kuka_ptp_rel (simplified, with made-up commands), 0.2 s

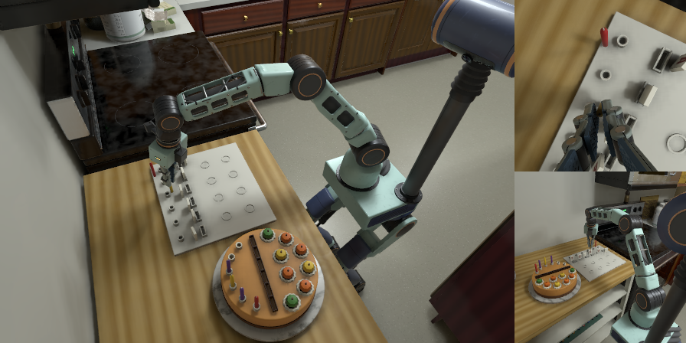R joints 17 37 11 66 -15 69 -134, 648 -150 957, 14 -15 -98, -76 -65 -1, 8. Torso joints 229. Base. Camera 672 581 1759, -27 -61 -75, -92 39 1

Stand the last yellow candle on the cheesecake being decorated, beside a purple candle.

PTP_REL {A1 -0.24, A2 -0.41, A3 0.16, A4 -2.03, A5 0.10, A6 2.45, A7 -0.21}
GRIP(5.6)
